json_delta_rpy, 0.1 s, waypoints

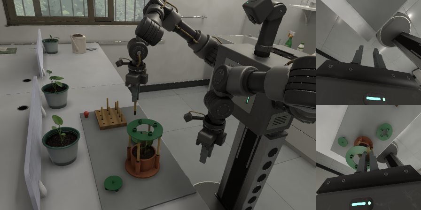R 536 -135 318, 0 0 -100, -64 -77 0, 9. L 390 200 247, 0 0 -100, -87 -50 0, 30. Base. Camera 814 666 773, -38 -78 -49, -92 39 8

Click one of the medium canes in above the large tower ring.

{"right": {"position": {"x": -16.5, "y": 106.9, "z": 30.7}, "rotation": {"roll": 0.4, "pitch": -0.3, "yaw": 0.0}, "grip": 0.00}, "left": {"position": {"x": 0.0, "y": -0.2, "z": 0.1}}, "base": {"forward": 0.9, "left": 0.0, "turn_left": 0.0}}
